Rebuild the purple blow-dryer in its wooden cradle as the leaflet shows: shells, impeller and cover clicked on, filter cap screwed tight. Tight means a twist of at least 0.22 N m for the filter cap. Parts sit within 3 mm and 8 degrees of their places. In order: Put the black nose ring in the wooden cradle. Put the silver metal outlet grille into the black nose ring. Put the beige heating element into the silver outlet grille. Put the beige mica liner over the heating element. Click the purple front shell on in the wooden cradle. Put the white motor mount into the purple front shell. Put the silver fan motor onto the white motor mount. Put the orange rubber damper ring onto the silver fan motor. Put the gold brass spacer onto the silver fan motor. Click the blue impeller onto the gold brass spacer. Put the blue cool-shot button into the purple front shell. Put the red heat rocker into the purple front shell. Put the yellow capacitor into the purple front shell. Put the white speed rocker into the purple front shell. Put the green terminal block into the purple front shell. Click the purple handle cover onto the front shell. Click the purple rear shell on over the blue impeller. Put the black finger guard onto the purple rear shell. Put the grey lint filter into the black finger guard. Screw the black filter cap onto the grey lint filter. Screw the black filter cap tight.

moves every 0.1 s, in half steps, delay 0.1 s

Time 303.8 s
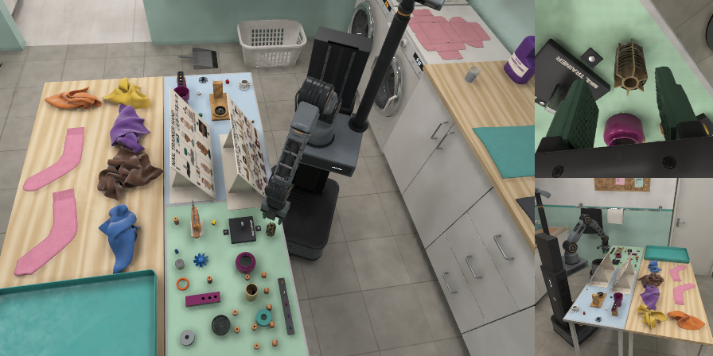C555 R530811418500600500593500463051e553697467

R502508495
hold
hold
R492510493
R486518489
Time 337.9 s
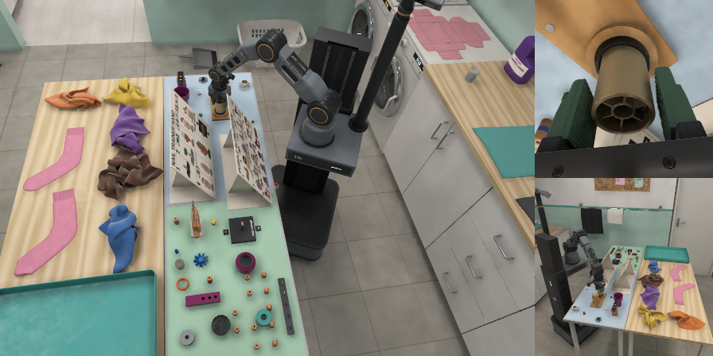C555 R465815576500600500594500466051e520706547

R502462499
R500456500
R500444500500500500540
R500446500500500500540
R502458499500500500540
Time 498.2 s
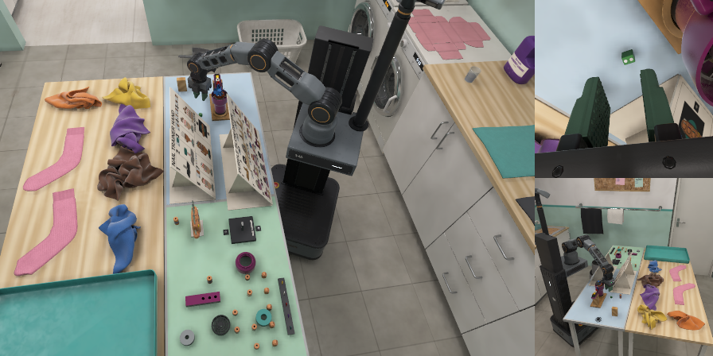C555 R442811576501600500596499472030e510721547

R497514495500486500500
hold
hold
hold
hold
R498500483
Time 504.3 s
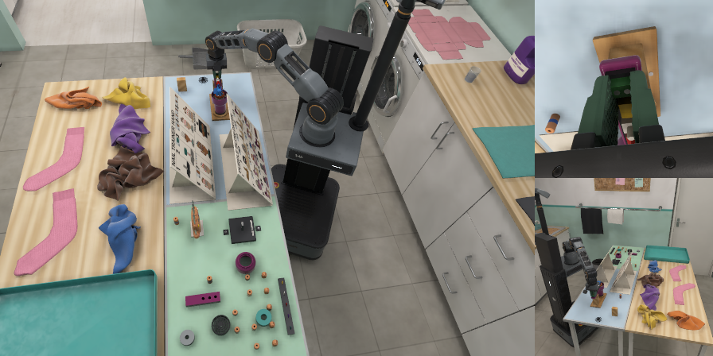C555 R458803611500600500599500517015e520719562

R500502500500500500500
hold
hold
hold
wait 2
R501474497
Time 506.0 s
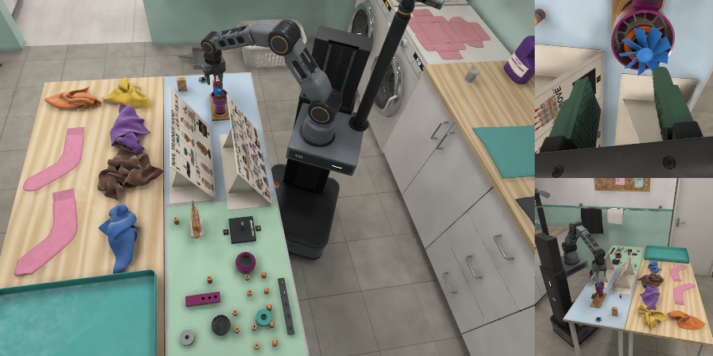C555 R459777568499600501588500547048e531692538

R500452372499472498500
R501456371497472499500
R500464369497472499500
R500486368499472498500
R500506365500472500500
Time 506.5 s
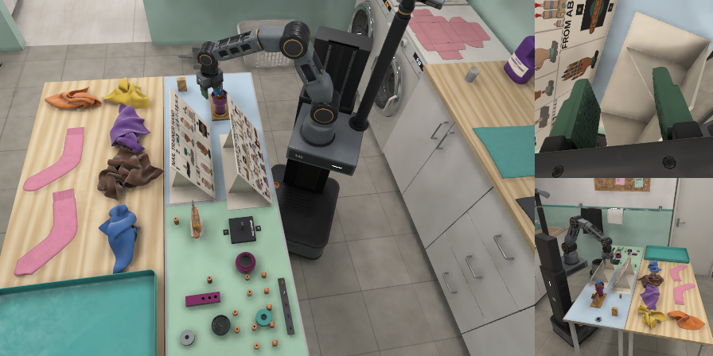C555 R459767534500600500573500568048e537685524

R500516363498470501500
R500518365498470501500
R500518363499470498500
R500518363499472498500
R500518363498472501500
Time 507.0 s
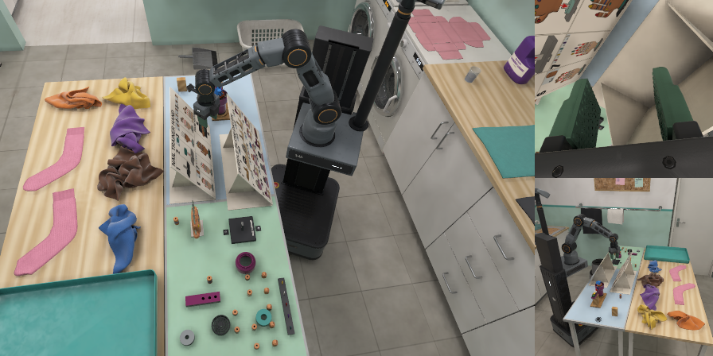C555 R460771498500600501552499585048e536686511

R500518363498470501500
R500518363498470501500
R500518363500472500500
R499516370500472500500
R499516384498474501500
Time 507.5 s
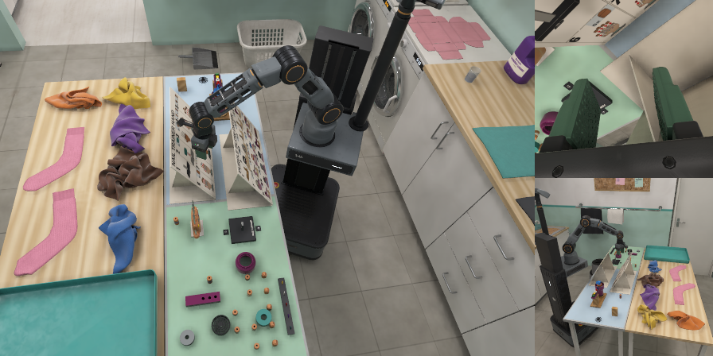C555 R460776463500600501528499596048e531693496

R499514411497480499500
R500508439497488499500
R500504469498494501500
hold
R500500500500500500500
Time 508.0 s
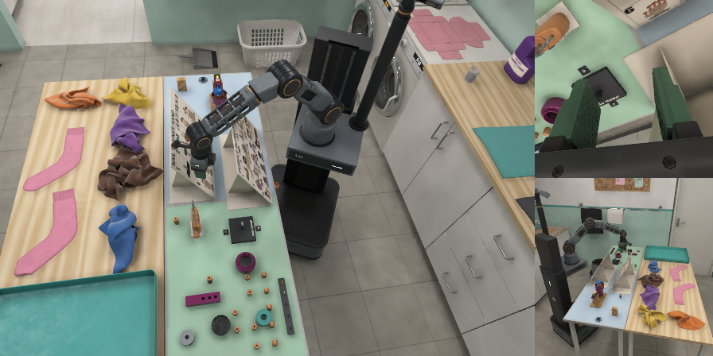C555 R461778448500600500517500598048e529697490

hold
hold
B501500500
B507500501
B520500502
R498502496 B534500504
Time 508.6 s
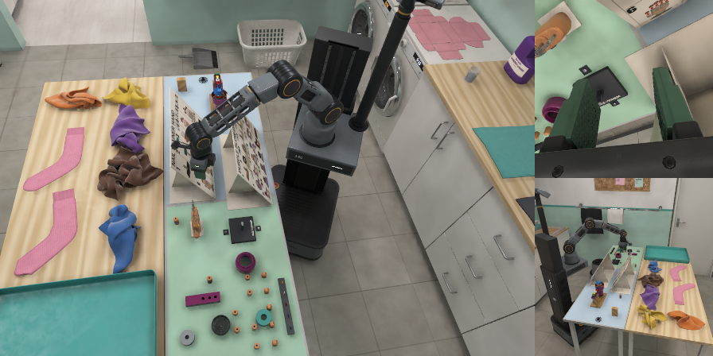C555 R460777445500600500517500598048e528697486

B546500506
B554500507
B559500507
B561501508
B560501508
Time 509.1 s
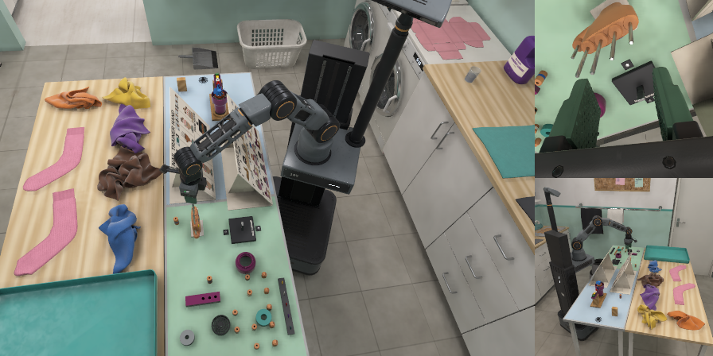C555 R455778418500600500515500599048e522698464

B554500505
B545500503
B533500504
B519500503
hold
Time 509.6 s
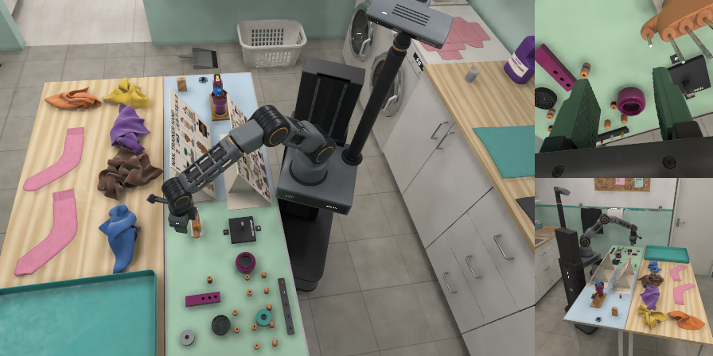C555 R451778391500600500513500599048e517698436

hold
hold
hold
R506520481500496500500
R512540462500492500500
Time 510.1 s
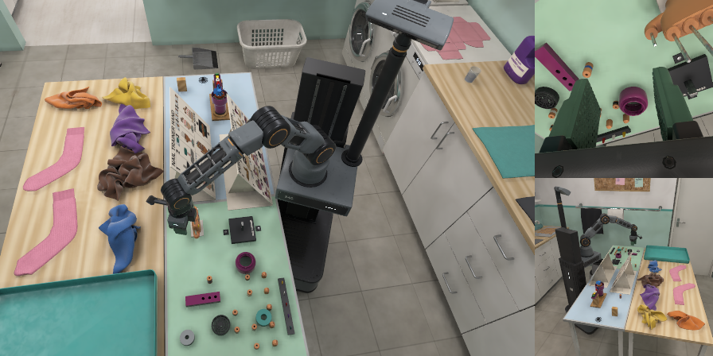C555 R451779391500600500512500599048e517698435

R519566436500488500500
R523582418500486500500
R528594409500482500500
R528596405500482500500
R528598405500482500500
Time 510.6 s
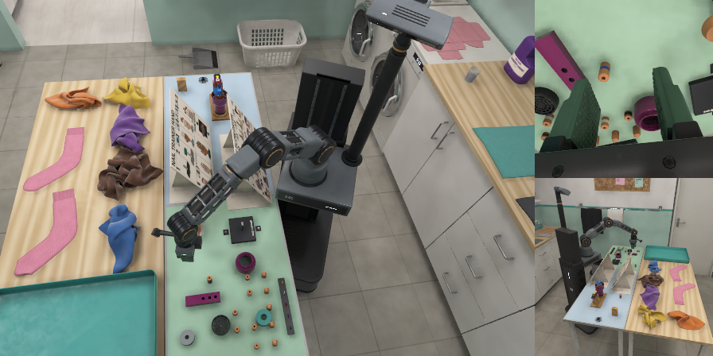C555 R456798373500600501500499600048e514709425

R529598407498482501500
R528594409498482501500
R525584417498484501500
R519564436498488501500
R515542459498492501500
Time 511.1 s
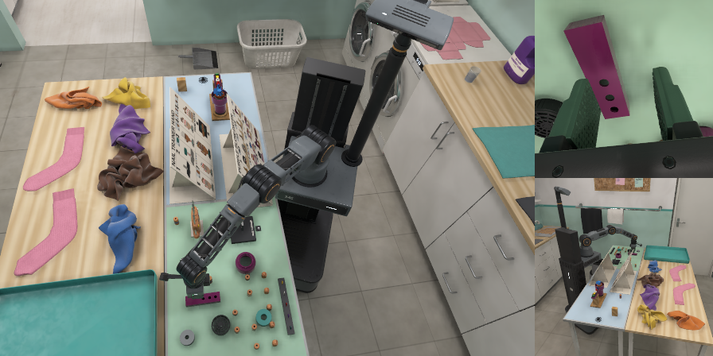C555 R464824349500600501484499599048e514739408

R505520479
hold
hold
hold
R512504501
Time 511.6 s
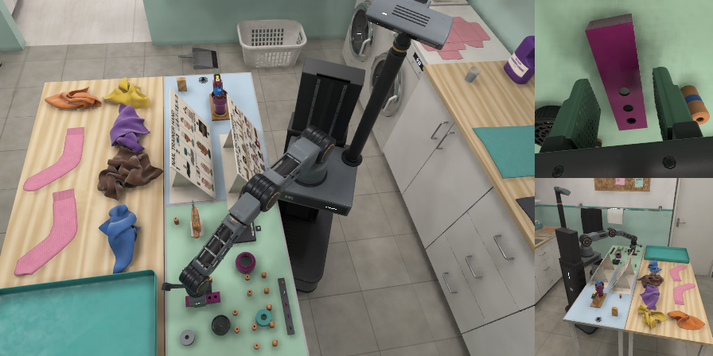C555 R465826346500600500483500599048e514743406

R519512502
R516520501
R507528501
R502530499
R500524500
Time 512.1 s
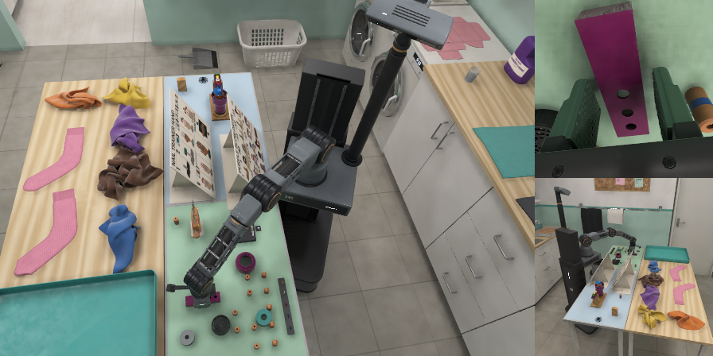C555 R468832346500600500483500599048e515744406

R500514500
hold
hold
R501500502500500500477
hold
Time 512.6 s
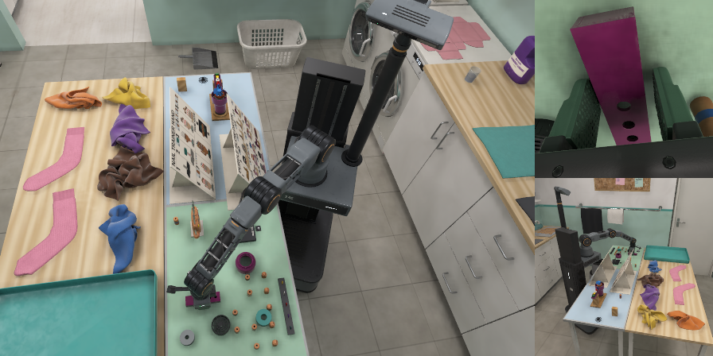C555 R468834346500600500483500599048e515745406

hold
hold
hold
hold
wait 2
R498474501500502500500
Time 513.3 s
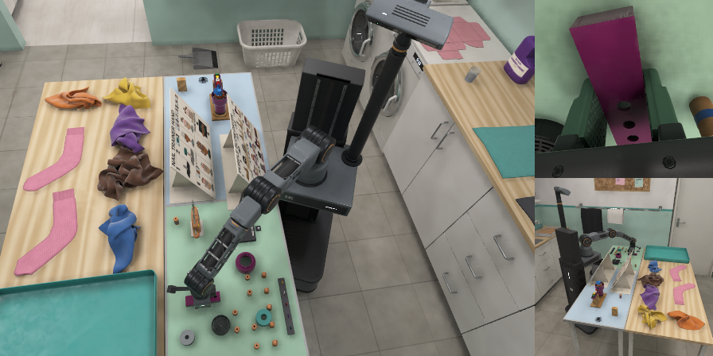C555 R468834346500600500483500599033e515745406

R497446508
R492428529500506500500
R486428552500512500500
R479422574500516500500
R477414591502520499500
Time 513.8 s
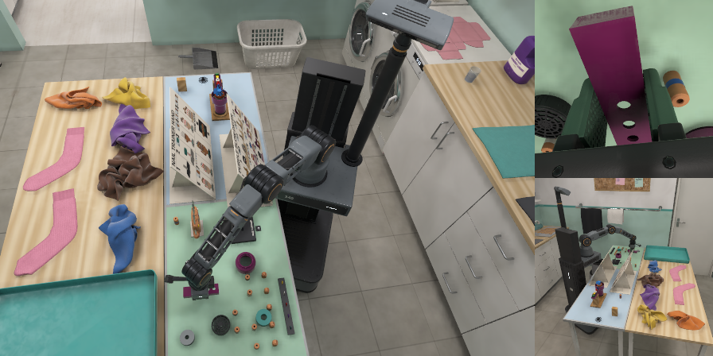C555 R466819354499600499489501599033e515725412

R475410600501522497500
R474412603501522497500
R473412601502522499500
R472410602502522499500
R472412604502522499500
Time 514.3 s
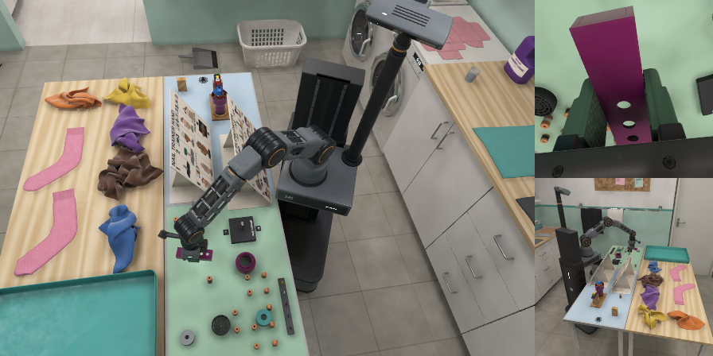C555 R459795380500600499509501600033e516702430

R472414607502522499500
R472420609502524499500
R472424611500524500500
R469428615500526500500
R468432617502526499500
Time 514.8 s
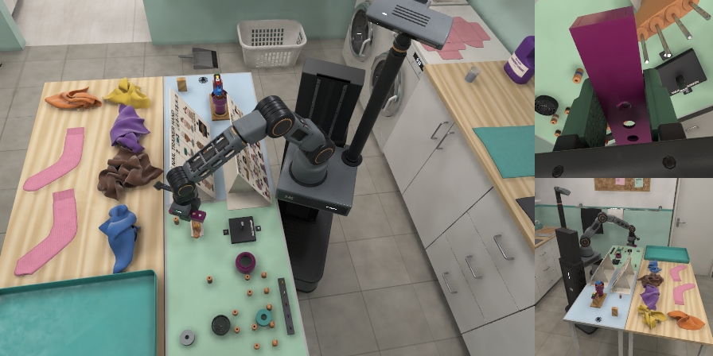C555 R451773409500600499530501595033e521690447

R466438618502526499500
R465444621503526501500
R466462627503528501500
R466482632502528499500
R463494634500528500500
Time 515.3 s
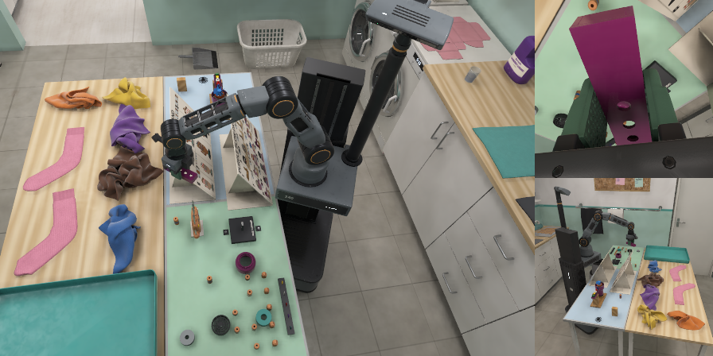C555 R442760441500600500553500585033e522686459

R463498634500530500500
R465498633500530500500
R463498634502530499500
R464498635502528499500
R464498631501528502500
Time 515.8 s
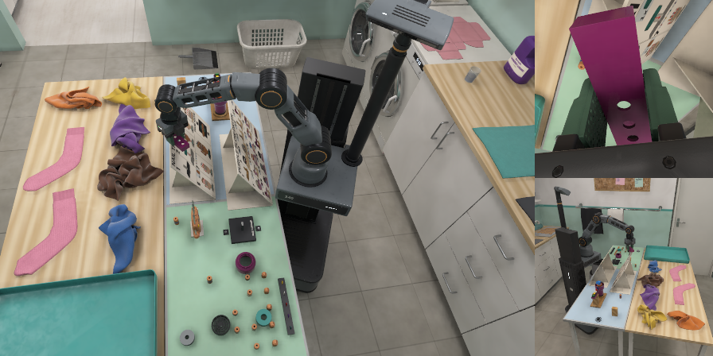C555 R433759476501600499573500568033e514692472

R465498626501528502500
R469498615502526499500
R478500588502518499500
R484500557501512502500
R493498526501506502500
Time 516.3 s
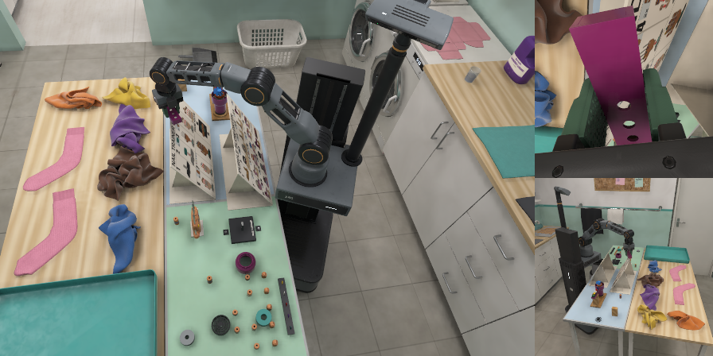C555 R425759504501600499586500552033e507700482

R497500508
hold
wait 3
R499498498
hold
hold
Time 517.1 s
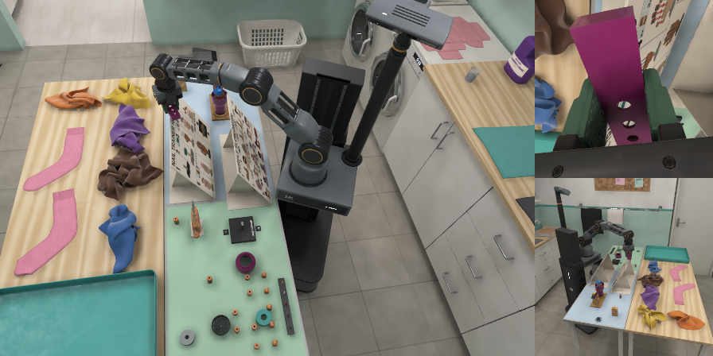C555 R424758507500600500587500550033e505702484

R499500498
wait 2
B497500500
B487500499
B473500497
B460500494
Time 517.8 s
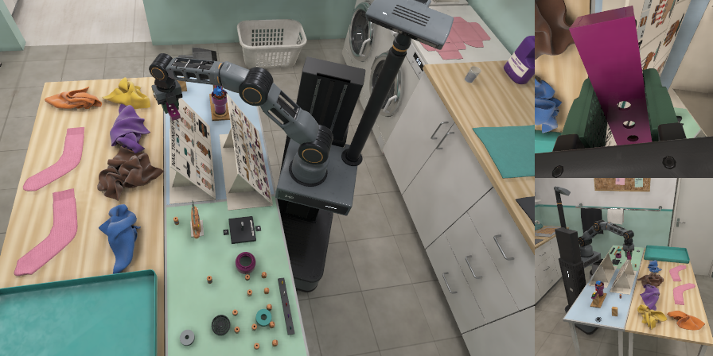C555 R425758510500600500587500550033e507702489

B450500492
B442501492
B439501492
B438501493
B443500494
